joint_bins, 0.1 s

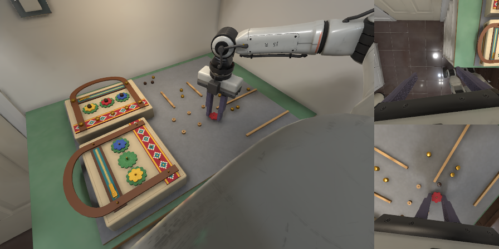R joints 99 77 -112 103 -91 78 -78, 409 -431 28, 0 0 -100, -97 -24 0, 32. L joints 145 60 -126 113 118 -93 45, 380 300 247, 0 0 -100, 0 -100 0, 128. Torso joints 372. Base. Head -41 48. Camera 129 -52 489, 50 -44 -75, -66 -75 0

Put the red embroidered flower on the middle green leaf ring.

129 129 129 128 129 130 128 0 128 128 128 128 128 128 128 255 128 128 128 128 128 128
